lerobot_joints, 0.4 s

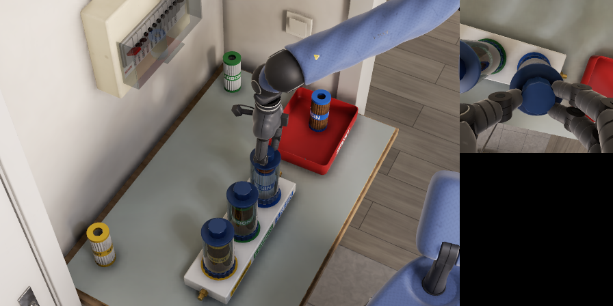R joints 141 21 -119 117 -64 36 -128, 627 -35 1091, 4 -3 -100, 65 -76 5, 32, tips 0 -27 175, 15 28 178, -15 25 177. Torso joints 560. Camera -287 648 2472, 54 -34 -77, -55 -84 -1
{"j1.pos": 140.7, "j2.pos": 20.9, "j3.pos": -118.8, "j4.pos": 116.9, "j5.pos": -63.5, "j6.pos": 36.0, "j7.pos": -128.2, "grip.pos": 21, "thumb_x.pos": 0.0, "thumb_y.pos": -27.3, "thumb_z.pos": 175.5, "index_x.pos": 15.2, "index_y.pos": 27.9, "index_z.pos": 177.6, "middle_x.pos": -15.2, "middle_y.pos": 25.5, "middle_z.pos": 177.1, "t1.pos": 560.3}

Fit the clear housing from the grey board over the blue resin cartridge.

{"j1.pos": 138.2, "j2.pos": 21.2, "j3.pos": -116.2, "j4.pos": 115.6, "j5.pos": -67.1, "j6.pos": 36.1, "j7.pos": -93.1, "grip.pos": 11, "thumb_x.pos": 0.0, "thumb_y.pos": 0.7, "thumb_z.pos": 163.7, "index_x.pos": 15.2, "index_y.pos": 4.1, "index_z.pos": 169.7, "middle_x.pos": -15.2, "middle_y.pos": 4.1, "middle_z.pos": 169.2, "t1.pos": 559.9}
